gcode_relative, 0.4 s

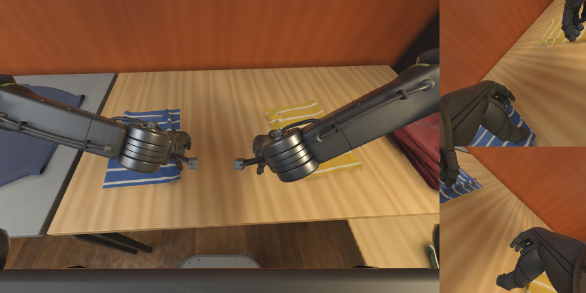R 383 -103 902, -1 -1 -100, 100 -3 -1, 54, tips 13 6 105, 18 72 106, 3 73 105, -10 73 102, -23 75 92. L 394 99 902, 0 -1 -100, -99 14 0, 54, tips 13 -6 105, 18 -72 105, 3 -73 105, -11 -73 102, -23 -75 92. Base. Head 0 54. Camera 125 1 1328, 58 0 -81, 0 -100 0

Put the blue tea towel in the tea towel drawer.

T1 G91 G1 X-0.2 Y-0.7 Z0.0 A0.0 B0.0 C0.0 S53.9
T2 G91 G1 X-0.2 Y-0.7 Z0.2 A0.0 B0.0 C0.0 S53.8
M100 (base) -4.1 3.3 2.0
